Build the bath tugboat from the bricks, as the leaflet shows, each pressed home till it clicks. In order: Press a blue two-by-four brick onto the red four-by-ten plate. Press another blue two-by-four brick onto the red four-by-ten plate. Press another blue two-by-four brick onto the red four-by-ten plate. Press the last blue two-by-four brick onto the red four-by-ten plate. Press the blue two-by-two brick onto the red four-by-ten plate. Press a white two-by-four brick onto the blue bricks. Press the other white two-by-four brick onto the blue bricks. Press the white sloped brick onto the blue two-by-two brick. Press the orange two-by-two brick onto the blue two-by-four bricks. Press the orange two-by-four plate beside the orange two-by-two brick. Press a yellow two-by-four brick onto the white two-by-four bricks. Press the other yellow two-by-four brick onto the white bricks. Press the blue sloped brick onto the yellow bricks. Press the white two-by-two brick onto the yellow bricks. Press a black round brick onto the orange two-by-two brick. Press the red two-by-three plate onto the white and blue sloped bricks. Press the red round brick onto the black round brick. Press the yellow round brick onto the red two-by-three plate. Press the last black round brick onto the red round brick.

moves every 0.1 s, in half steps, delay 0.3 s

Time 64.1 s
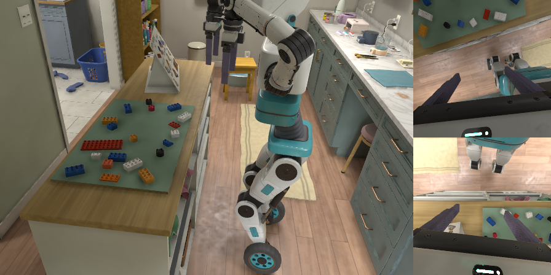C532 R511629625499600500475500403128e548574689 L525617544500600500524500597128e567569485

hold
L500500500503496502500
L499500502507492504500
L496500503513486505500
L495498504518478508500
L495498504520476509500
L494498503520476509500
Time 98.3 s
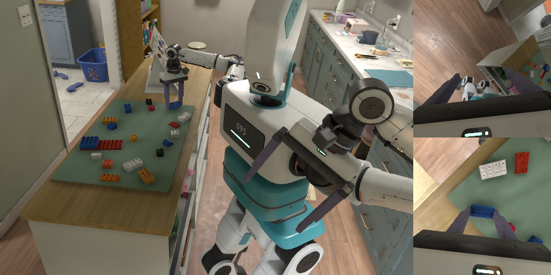C532 R467685614500600500419500441062e538624588 L538615373457590507426461555128e627596349

R446496428497550501500e461488503
R446500428499550502500e455498502
R446500428500550500500e449500501
R448500429500550500500e445500499
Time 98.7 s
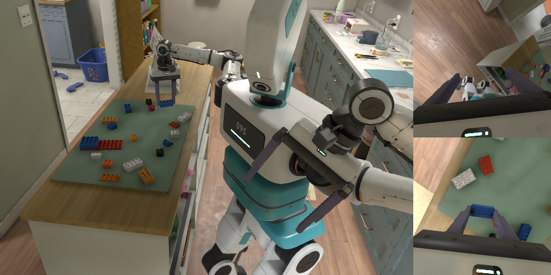C532 R457677601500600501405501470062e531619589 L538615372457590507426461555128e627596349

R448500429500550500500e445500496
R448502429500550500500e441500494
R445502430499550502500e439502491
R445500430499550502500
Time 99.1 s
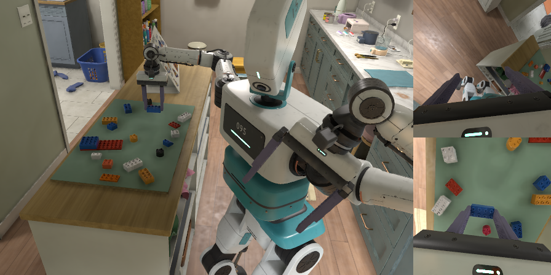C532 R445677585500600501400500508062e519619590 L538615372457590507426461555128e627596349

R448500429500550500500
R448500429500550500500
R448502429500550500500
R445502430499550502500
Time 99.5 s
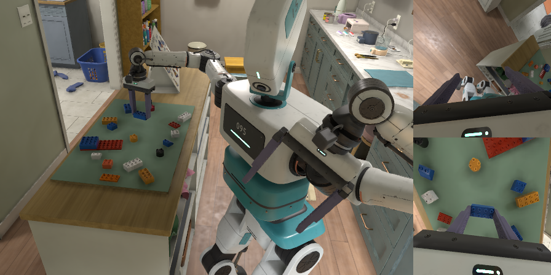C532 R433678569500600500410500544062e505619588 L538615372457590507426461555128e627596349

R445500430499550502500
R448500429500550500500
R448502429500548500500
R447502431502548501500
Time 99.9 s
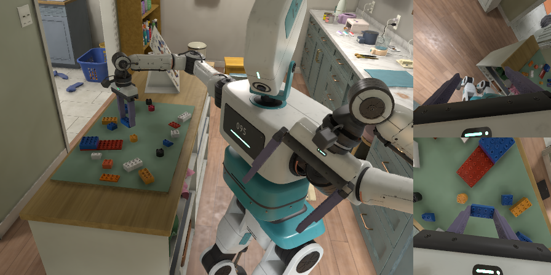C532 R422678553500600500433500575062e490619582 L538615372457590507426461555128e627596349

R451502436501546503500e445496455 Le498500499
R456504443499540502500e455492461
R468506459499528502500
R481512476500518500500
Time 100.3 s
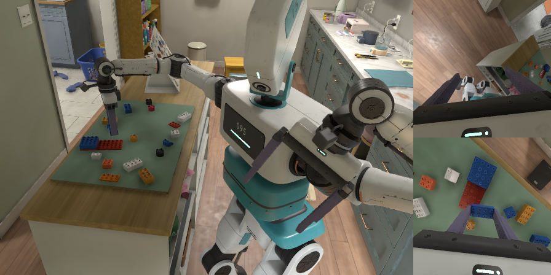C532 R410678538501600500466500594062e475620572 L538615372457590507426461555128e627596349

R491508488
hold
R500500500
hold
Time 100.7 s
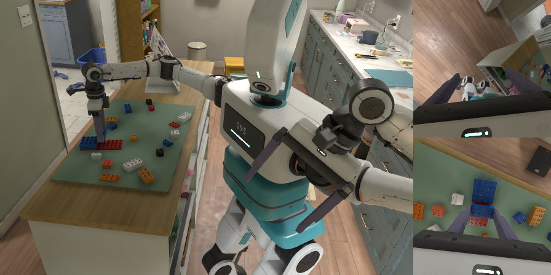C532 R403680528501600500488500599062e467619565 L538615372457590507426461555128e627596348

R500502500
R500510500
R500518500
R500522500
R498520499
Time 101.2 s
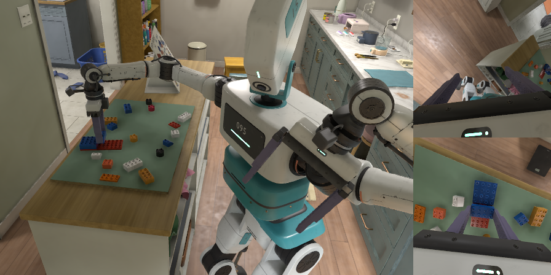C532 R402680527500600500489500599062e467620565 L538615372457590507426461555128e627596348

R497516501
R500514500
R500516500
R500524500500502500500
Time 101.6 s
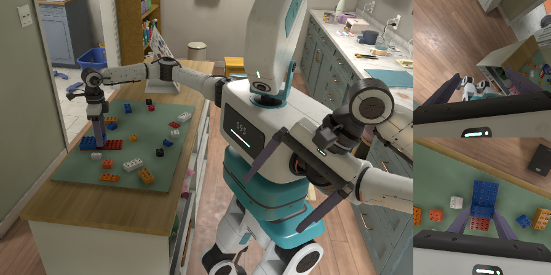C532 R402684527500600500489500599062e467621565 L538615372457590507426461555128e627596348

R500532500
R502538501
R502534501
hold
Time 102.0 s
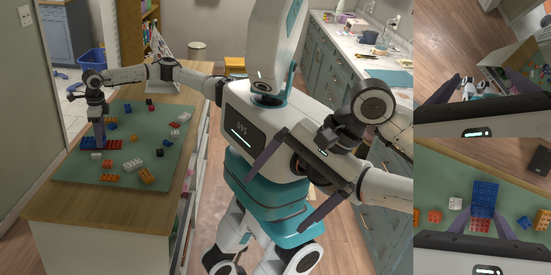C532 R402686527499600500489500599062e467621565 L539615372457590507426461555128e627596348

hold
R500518500
R500504500499502497511
R500500500
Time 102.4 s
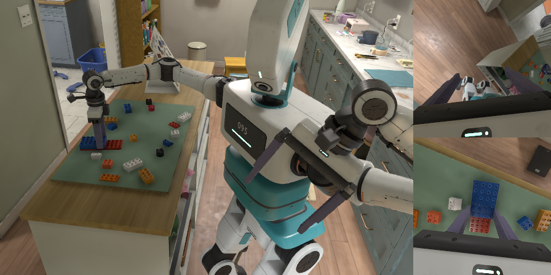C532 R402687527499600500489499599062e467621565 L539616372457590507426461555128e627596348

hold
hold
R501496498
R501480498
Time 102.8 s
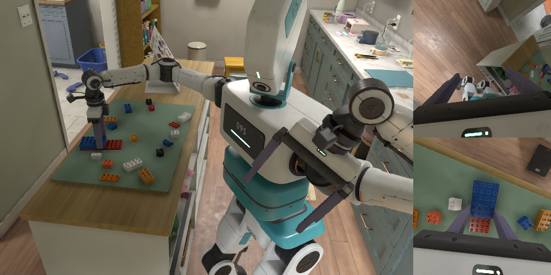C532 R402687527500600501489499599072e467621565 L538615372457590507426461555128e627596348

R501460503500500500508
R502442513
R504436530500498500500
R508456559500496500500
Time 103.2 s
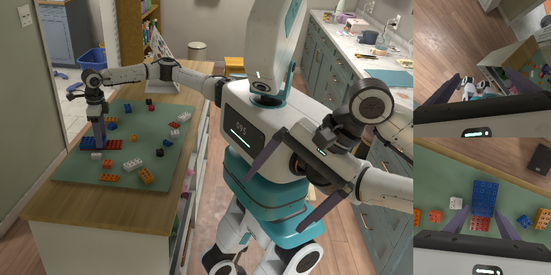C532 R402684527500600500489500599081e467621565 L538615372457590507426461555128e627596348

R511486587500494500500
R511504598500492500500
R512510601500490500500
R513510599500492500500
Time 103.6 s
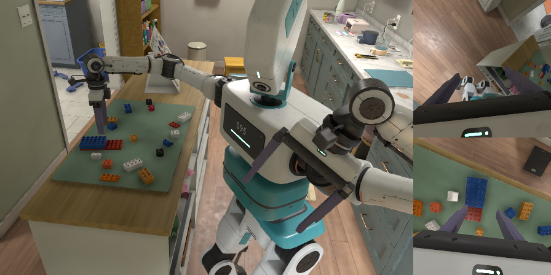C532 R403673537500600500487500599081e469619568 L538615372457590507426461555128e627596348

R511510598500492500500
R511510598500492500500
R513510599502492501500
R513508599502492501500
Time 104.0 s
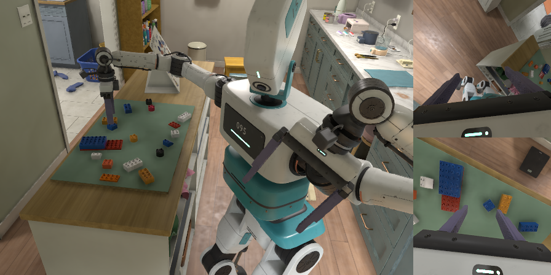C532 R406674557500600500482500598081e478619575 L538615372457590507426461555128e627596348

R511508598502492501500
R511510598502492501500
R512510594500492500500
R509510581500492500500
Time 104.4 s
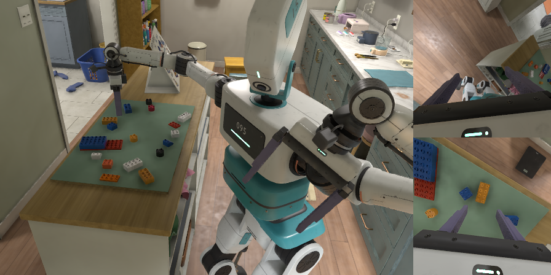C532 R409677581500600500475500597081e483619578 L538615372457590507426461555128e627596348

R507510566503494499500
R506512547503496499500
R503512527502498501500
R501508514
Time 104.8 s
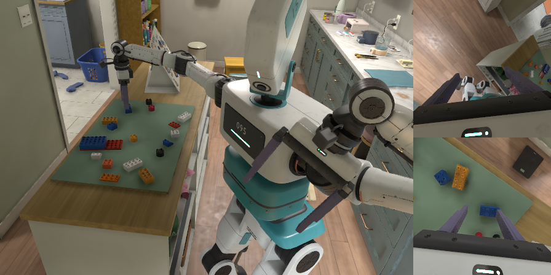C532 R411679601500600499469501595081e483619578 L538615373457590507426461555128e627596348

hold
hold
hold
R498520499500500500497
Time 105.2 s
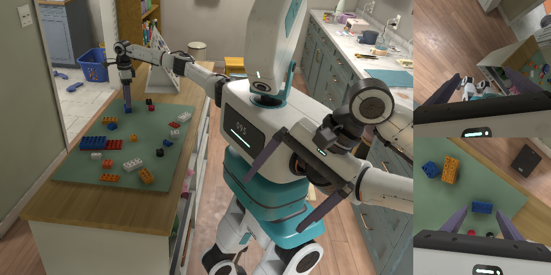C532 R412681606500600500468500595081e481619577 L538615373457590507426461555128e627596348

R497538496
R497536498
R498524499
R500512500
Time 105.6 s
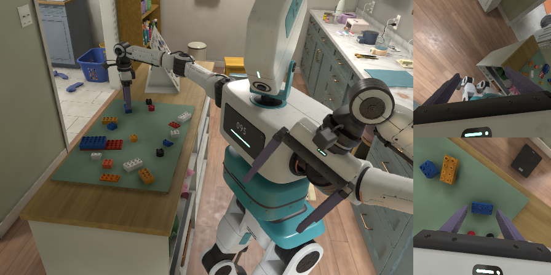C532 R412682606500600500468500595081e481619577 L538615372457590507426461555128e627596348

hold
hold
R500500500500500500474
hold
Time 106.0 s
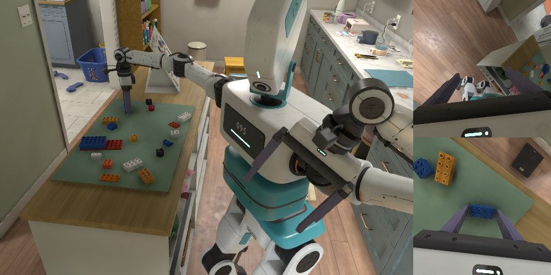C532 R412688606500600500468500595078e481620577 L538615372457590507426461555128e627596348

hold
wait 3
R500478500
R499460493
R501460462500502500500
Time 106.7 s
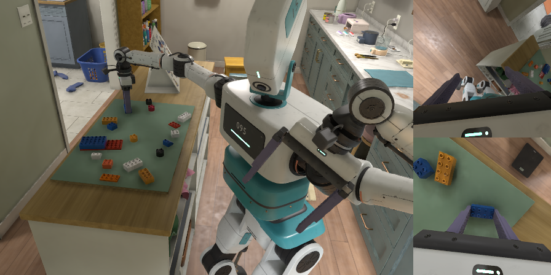C532 R412688606500600500468500595062e481620577 L538615372457590507426461555128e627596348

R500468427500504500500
R498478405500506500500
R498488398498508499500
R499494396499510497500
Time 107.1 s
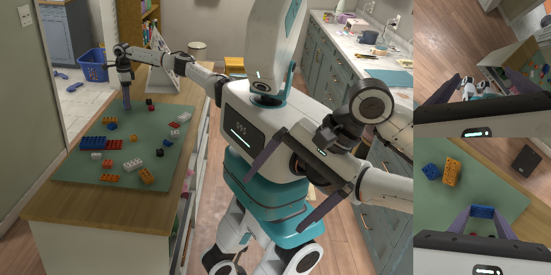C532 R412682602500600500468500595062e483619578 L538615373457590507426461555128e627596348

R498494393498510499500
R498494393498508499500
R498492393498508499500
R497494395498508499500
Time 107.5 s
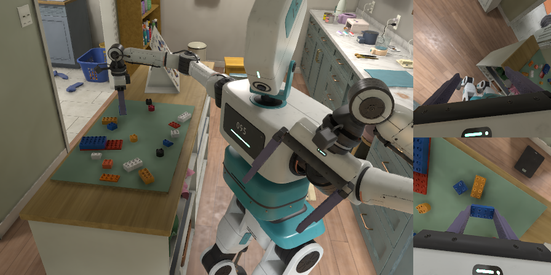C532 R411678584500600501473499596062e486619580 L538615372457590507426461555128e627596348

R499494396498508499500
R499494396498508499500
R498496398498508499500
R499504412500508500500
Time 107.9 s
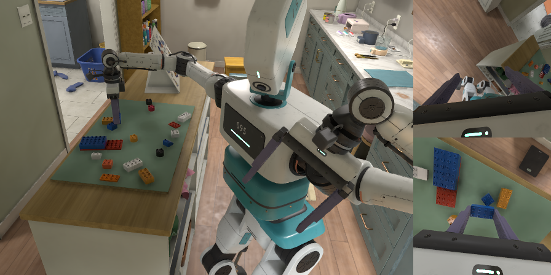C532 R411677557500600501480499598062e482619578 L538615372457590507426461555128e627596348

R498512430500506500500
R499520453498504499500e483500486
R500522475e493498496
R499514490
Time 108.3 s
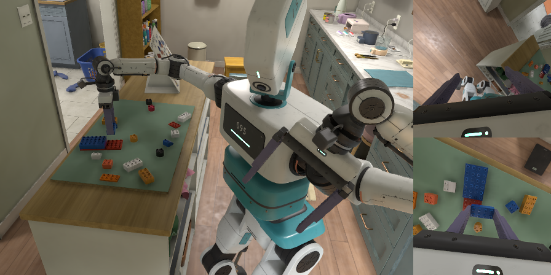C532 R410676535500600501486499599062e474621572 L538615372457590507426461555128e627596348

hold
hold
hold
R499510502500502500500
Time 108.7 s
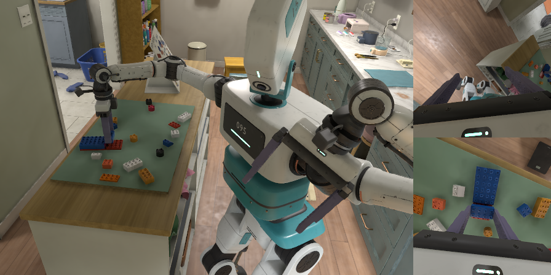C532 R410680528500600500488500599062e472621570 L538615372457590507426461555128e627596348

R499520502
R497522501
R497520501
R498516499
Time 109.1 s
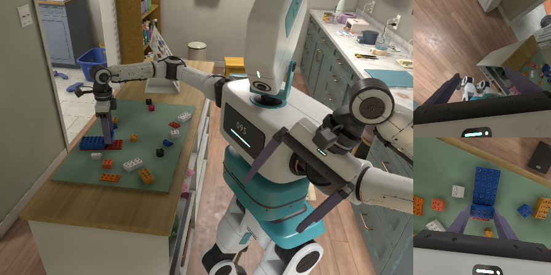C532 R410682528500600500489500599062e472621570 L538615372457590507426461555128e627596348

R498512499
R500516500
R502524501
R502532501500500500500
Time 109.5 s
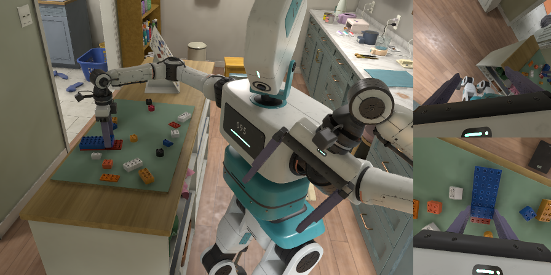C532 R409685528500600500489500599062e472622570 L538615372457590507426461555128e627596348

R502538501
R502538501
hold
hold
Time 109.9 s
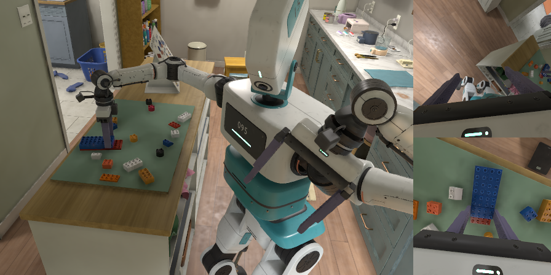C532 R409687528499600500489500599062e472622570 L539615372457590507426461555128e627596348

R502518501
R502504501501500498511
R502500501
hold
hold
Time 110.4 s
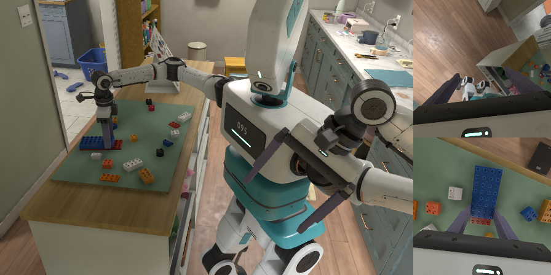C532 R409687528499600500489500599062e472622570 L539616372457590507426461555128e627596348

hold
hold
R500496500
R500480500
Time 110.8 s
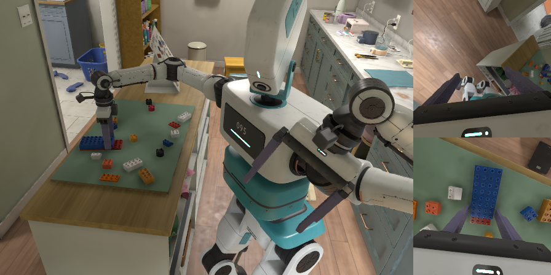C532 R410687528499600500489500599073e472622570 L538615372457590507426461555128e627596348

R500462500500498500473
R500442509501492498500
R496432523500482500500
R492450543498468499500
R490474559500456500500
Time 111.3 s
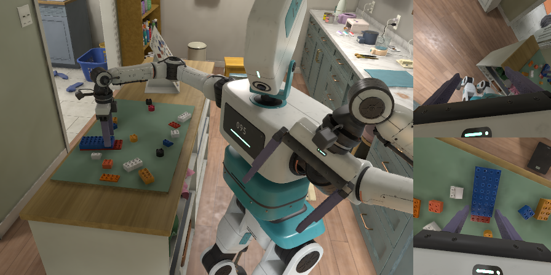C532 R410682529499600500489500599073e472621570 L538615372457590507426461555128e627596348

R488498567500452500500
R489512569500452500500
R490520568500452500500
R488524567502452501500
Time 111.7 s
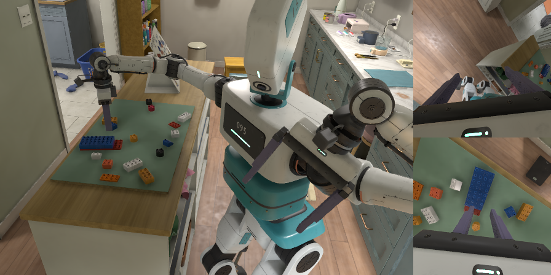C532 R408672537500600500466500594046e473620571 L538615372457590507426461555128e627596348

R490526563502452501500
R490526559500456500500
R493524542500468500500
R495520525502480501500
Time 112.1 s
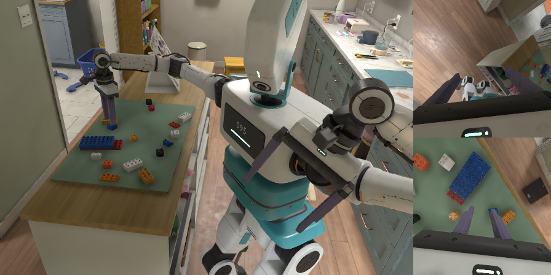C532 R406675552500600500435500576046e476620574 L538615372457590507426461555128e627596348

R498510512502490501500
hold
R500500500
hold
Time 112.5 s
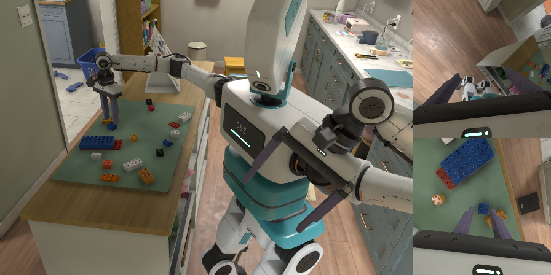C532 R404680562500600500418500557046e477620574 L538615373457590507426461555128e627596348

R501502498500500500497
R499504497
R499508497
R498520499
R500532500
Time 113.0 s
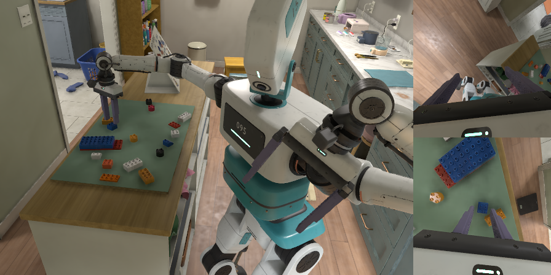C532 R404681562500600500417500556046e478620575 L538615372457590507426461555128e627596348

R500530500
R500522500
R500512500
hold
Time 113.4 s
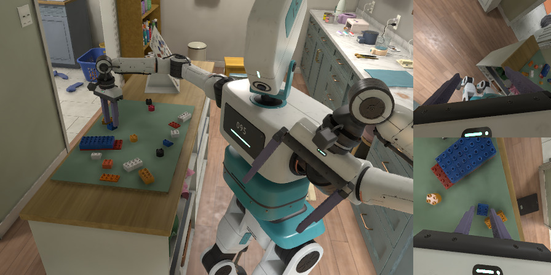C532 R404685562500600500417500556043e478621575 L538615372457590507426461555128e627596348

hold
R500500500500500500477
hold
hold
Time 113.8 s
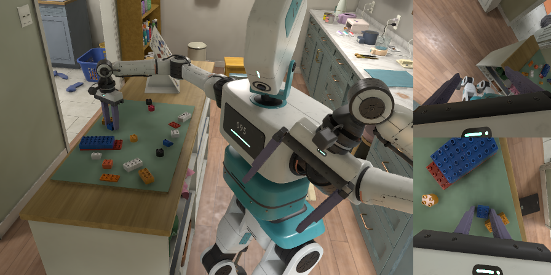C532 R404688562500600500417500556043e478621575 L538615372457590507426461555128e627596348

hold
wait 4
R503484495500504500500
R504468489500510500500
R511464476500520500500
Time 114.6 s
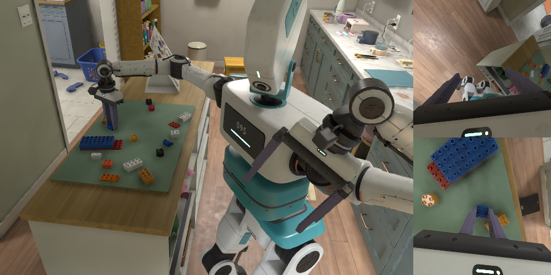C532 R404688562500600500417500556030e478621575 L538615372457590507426461555128e627596348

R516468463500528500500
R520474456500532500500
R521478454500534500500
R520480452498536499500
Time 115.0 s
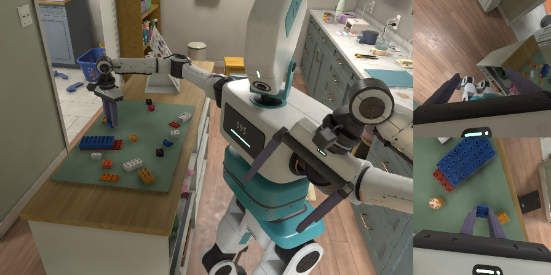C532 R405684560500600500420500560030e478621575 L538615372457590507426461555128e627596348

R521482450498534499500
R521484450499534497500
R520484452501534498500
R521490450500534500500
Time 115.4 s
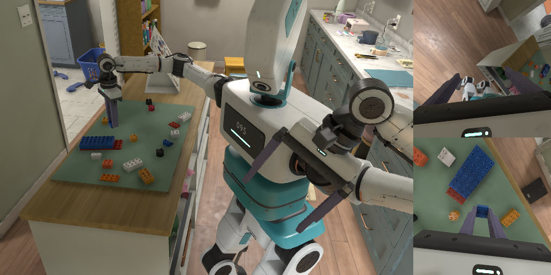C532 R409678549499600500441499581030e479620576 L538615372457590507426461555128e627596348

R521496450500534500500
R519510453498534499500
R515522460498532499500
R511528476498524499500
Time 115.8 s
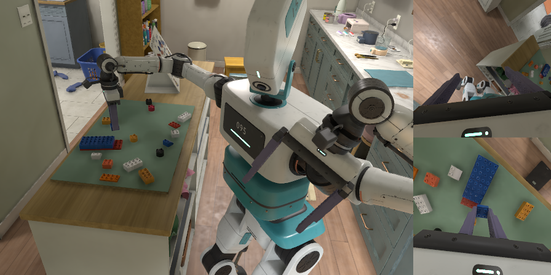C532 R414674538499600501463499593030e478620575 L538615372457590507426461555128e627596348

R506526490500516500500
R502516497500508500500
hold
hold
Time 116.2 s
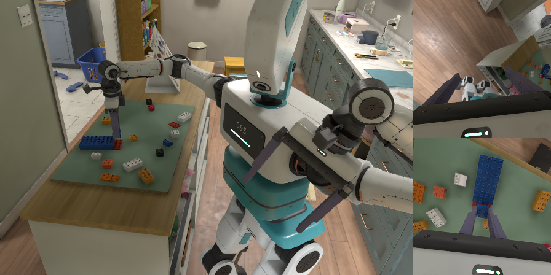C532 R417677530500600500484500599030e477621574 L538615372457590507426461555128e627596348

hold
R499508502500502500500
R499518502
R498522499
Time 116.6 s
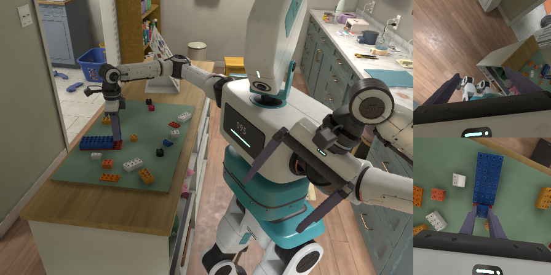C532 R418680529500600500489500599030e477621574 L538615372457590507426461555128e627596348

R498520499
R497516501
R499512502
R500512500
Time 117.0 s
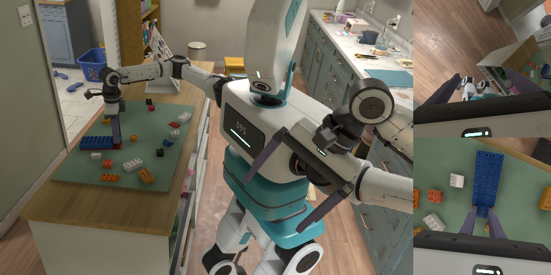C532 R418684529500600500490500599030e477621574 L538615372457590507426461555128e627596348

R500516500
R500520500
R500522500
R500518500
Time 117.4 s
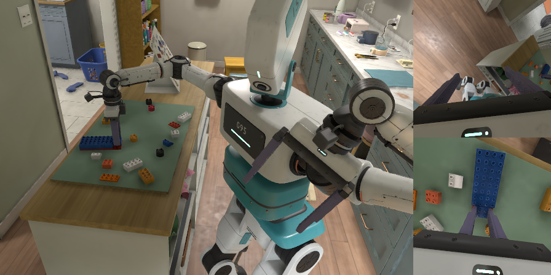C532 R417686529500600500490500599030e477621574 L539615372457590507426461555128e627596348

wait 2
R500510500
R500502500501500498511
R500500500
hold
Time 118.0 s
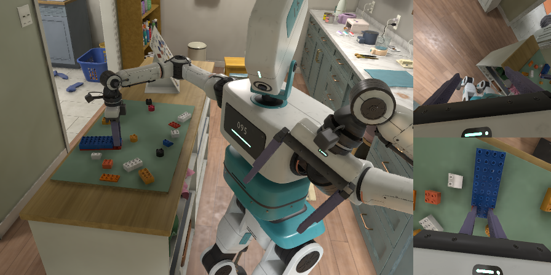C532 R417687529499600500490500599030e478622575 L539615372457590507426461555128e627596348

hold
hold
hold
R500496500
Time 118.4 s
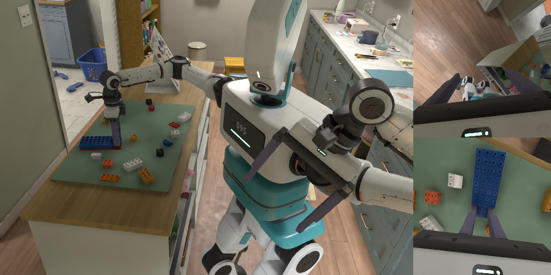C532 R417687529500600500490500599038e478622575 L538615372457590507426461555128e627596348

R500480500
R500462500
R501456498
R501458498
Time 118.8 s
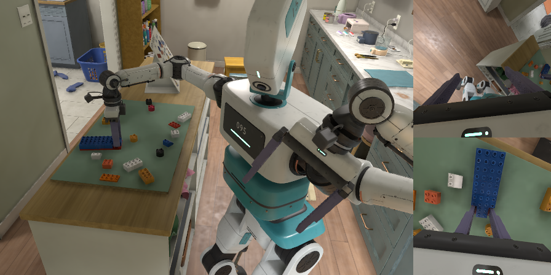C532 R417686529500600500490500599041e477622574 L538615372457590507426461555128e627596348

R500474500
hold
hold
B499500500
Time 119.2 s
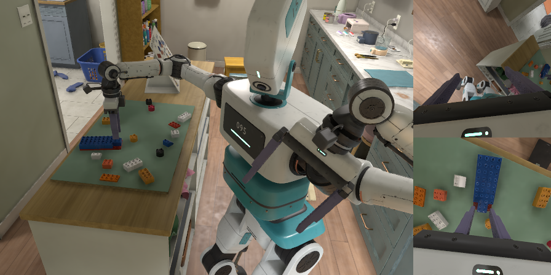C532 R417677529500600500490500599041e477621574 L538615372457590507426461555128e627596348

B492500500
B482500500
B478500500
B485500500
hold
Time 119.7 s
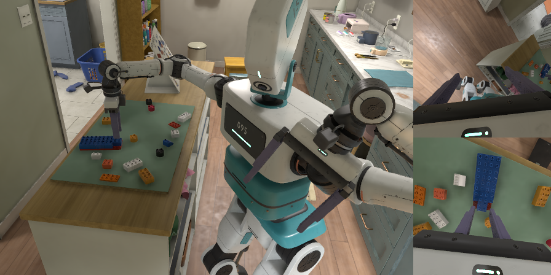C532 R419677530500600500490500599041e478621574 L540616373458590507426461555128e628596349

hold
hold
hold
hold
